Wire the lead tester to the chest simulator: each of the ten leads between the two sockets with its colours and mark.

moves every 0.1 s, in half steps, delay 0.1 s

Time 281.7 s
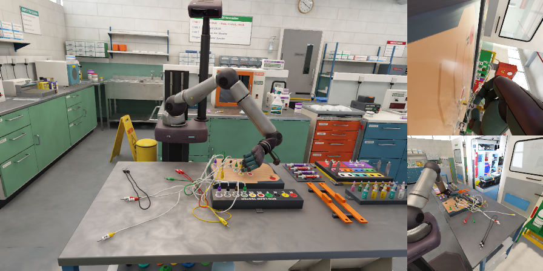C517 R544606491413549494502492400000t515536606i519556609m506546563r490543556l478542551e528515537

R498516504500498490500t506524484i506476481
R498520504502498490500
R498522504502500492500i506476480
R496524504
hold
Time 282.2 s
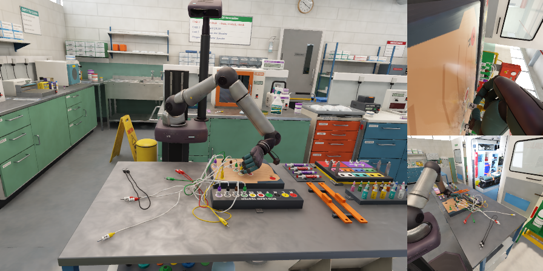C517 R544609491416554494502492400000t514536606i518556609m506546563r490543556l478542551e527514537

hold
hold
R496508502t506520487i505479484m500500499
R496502500t506516491i504483488r500501499l500501499
R496496498t505512494i503487491
R496492500t504509496i502490493
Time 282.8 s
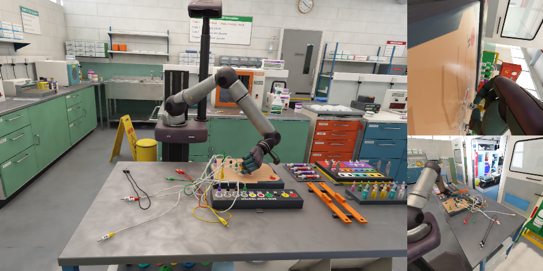C517 R544608491417555494502493400000t514536606i518556609m506546562r490543555l478542550e527514537

R496492500t504507497i502492495
Rt503506497i502493496l500499501
Rt502505498i501494497r500500501
Rm500500501
Rt500505498i500495497m500499501l501500501
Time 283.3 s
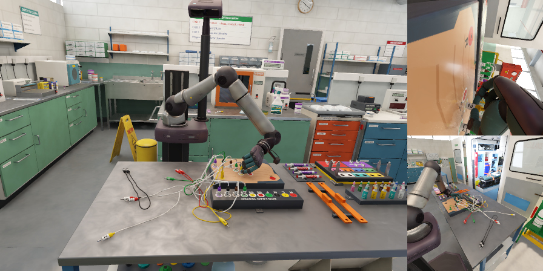C517 R544608491416555494503493400001t517535606i519556609m506546562r490543555l478542551e526514537

Rt500504498i500496498
R498496502t500501499i500499499m500500499l501500500
R502490502t500499500i500501500l499500500
R514472502t500497501i500503500
R522452500498500498500t500495501i500505500
R510428486496506494500t500491501i499510499m500499505r500498503l501498502
R482414468492514488500t501496500i499508499m500499506r500499503l501499503
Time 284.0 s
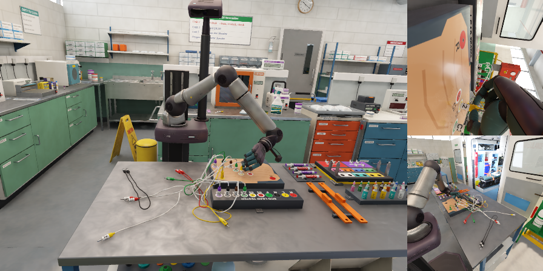C517 R546604491416555494502493400005t517532607i518559609m506545562r490544556l477542551e526512537

R439422443486524480500t500499499i499504499m500498508r500498506l501498505e446448493
R405444425480532474500t501502499m500499507r500499503l501499503e438450485
R385468415474540470500m500500506l501500502
R379480412470544468500r500498503l501500502
R377486414464546466500
